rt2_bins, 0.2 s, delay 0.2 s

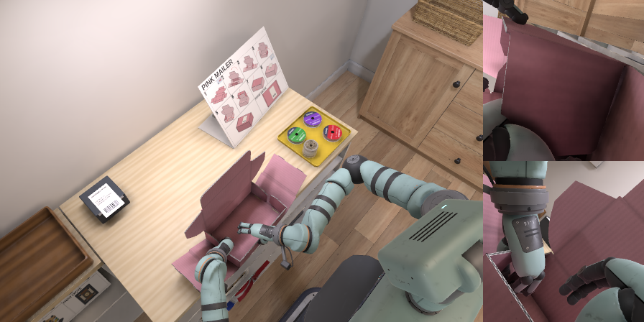R 435 48 88, 36 13 -93, 87 32 38, 63, tips 12 2 104, 18 78 105, 4 77 105. L 502 128 18, 49 2 -87, -4 100 0, 0, tips 14 -34 103, 17 -44 105, 4 -44 105. Base. Camera 179 330 1131, 39 -38 -84, -72 -69 -2

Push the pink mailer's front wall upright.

0 120 121 131 128 128 141 59 128 128 128 128 128 128 128 128 128 128 128 128 128 128 128 254 128 128 128 128 128 128 128 128 128 128 128 128
